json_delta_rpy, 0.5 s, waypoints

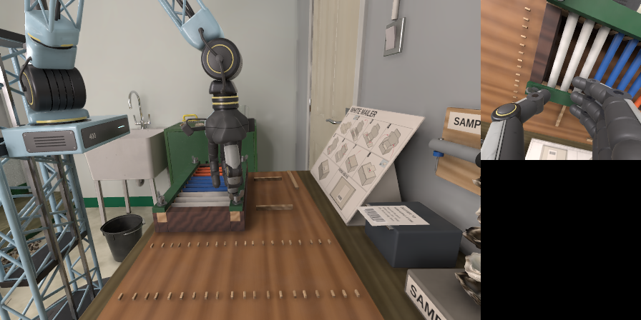R 584 -244 108, 0 0 -100, -18 98 0, 37, tips 0 -32 176, 30 29 178, 0 29 178, -30 29 179. Camera 596 -820 322, 3 96 -27, 100 -4 -5

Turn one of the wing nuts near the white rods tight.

{"arm": {"position": {"x": 32.4, "y": -30.1, "z": -3.2}, "rotation": {"roll": 0.0, "pitch": -0.1, "yaw": -0.1}, "grip": 0.25, "thumb": {"thumb_x": 0.0, "thumb_y": -0.1, "thumb_z": -0.1}, "index": {"index_x": 0.0, "index_y": -0.6, "index_z": 0.1}, "middle": {"middle_x": 0.0, "middle_y": 0.1, "middle_z": -0.1}, "ring": {"ring_x": 0.0, "ring_y": 0.1, "ring_z": -0.1}}}
